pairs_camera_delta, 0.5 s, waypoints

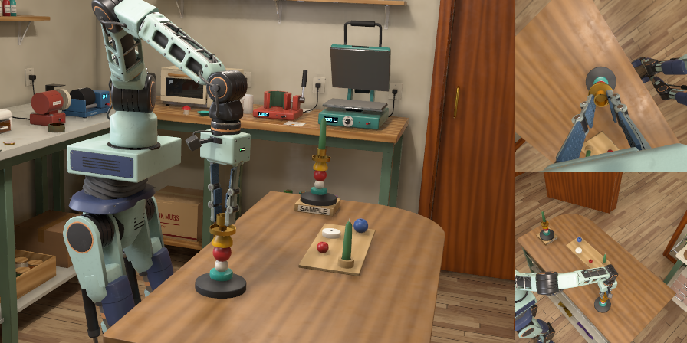R -75 92 1509, -4 97 24, -79 -18 59, 27. Base. Camera 624, 4 -97 -24

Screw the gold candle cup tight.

position x=-1 y=+0 z=+1 rotation rx=-2.5 ry=+58.1 rz=+14.8 grip=-27 | base forward=+0 left=+0 turn_left=+0.0
